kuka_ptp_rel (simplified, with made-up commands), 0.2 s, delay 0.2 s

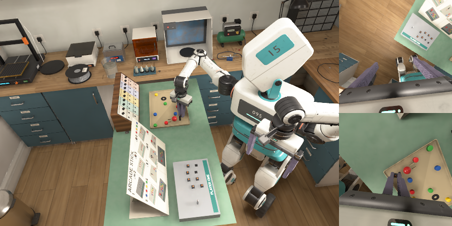R joints 89 114 -82 138 -85 94 14, 222 -429 900, 0 -1 -100, 17 -99 1, 13. L joints 157 23 -128 77 -33 104 -141, 404 176 1224, 0 0 -100, 0 -100 0, 128. Torso joints 305. Base. Camera 924 288 1951, -45 -53 -72, -71 70 -7

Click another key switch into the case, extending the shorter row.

R: PTP_REL {A1 -1.00, A2 -11.04, A3 1.07, A4 -1.25, A5 -0.45, A6 0.44, A7 4.89}
R: GRIP(0.0)
